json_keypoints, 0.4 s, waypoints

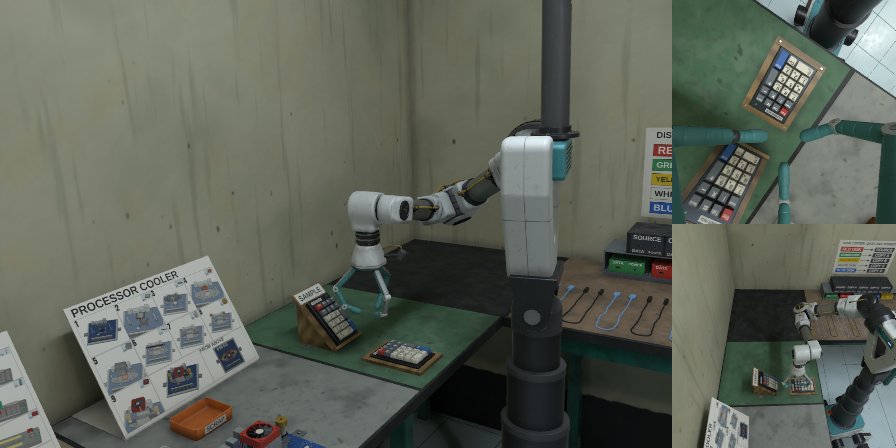R 408 -84 106, 0 0 -100, 17 99 0, 46, tips 0 -29 168, 25 15 167, -25 15 167. Base. Camera -156 1266 724, 42 -88 -24, -91 -42 -6
{"arm": {"points": [407.7, -84.3, 225.9, 402.4, -116.3, 105.8, 413.6, -51.4, 106.0], "thumb": [0.0, -29.5, 167.6], "index": [25.3, 14.6, 167.2], "middle": [-25.3, 14.6, 167.4]}, "base": [0.0, 0.0, 0.000]}

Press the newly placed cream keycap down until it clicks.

{"done": true}
